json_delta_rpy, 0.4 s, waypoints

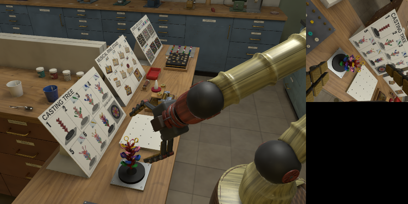R 447 56 1102, 63 -25 -73, 52 -56 64, 132. Base. Camera 281 589 1594, 19 -81 -55, -97 -23 0

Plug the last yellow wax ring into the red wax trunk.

{"done": true}
